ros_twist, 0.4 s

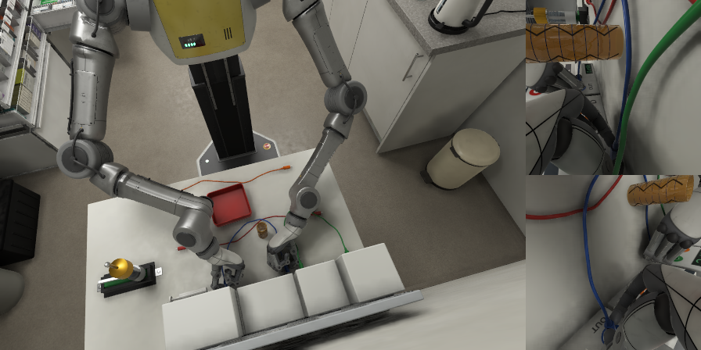R 763 -126 928, 72 -30 -63, 1 91 -42, 1, tips 18 38 122, 19 61 123, 7 48 68, -11 47 60. L 752 61 887, 81 4 -59, -8 100 -5, 8, tips 17 -32 122, 19 -65 124, 7 -47 80, -11 -44 71. Base. Camera 870 0 1811, -44 7 -90, 25 97 -5

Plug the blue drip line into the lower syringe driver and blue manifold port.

right_twist: {linear: {x: 0.000, y: 0.000, z: 0.000}, angular: {x: 0.00, y: 0.00, z: 0.00}}
right_gripper: {position: 0.000}
right_thumb: {thumb_x: 0.003, thumb_y: 0.003, thumb_z: 0.000}
right_index: {index_x: 0.003, index_y: -0.003, index_z: -0.003}
right_middle: {middle_x: 0.000, middle_y: 0.000, middle_z: 0.000}
right_ring: {ring_x: 0.000, ring_y: 0.000, ring_z: 0.000}
left_twist: {linear: {x: 0.000, y: -0.002, z: 0.001}, angular: {x: 0.00, y: 0.00, z: 0.00}}
left_gripper: {position: 0.000}
left_thumb: {thumb_x: 0.001, thumb_y: -0.009, thumb_z: 0.001}
left_index: {index_x: 0.001, index_y: 0.014, index_z: 0.001}
left_middle: {middle_x: 0.000, middle_y: 0.000, middle_z: 0.000}
left_ring: {ring_x: 0.000, ring_y: 0.000, ring_z: 0.000}
cmd_vel: {linear: {x: 0.000, y: 0.000}, angular: {z: 0.000}}
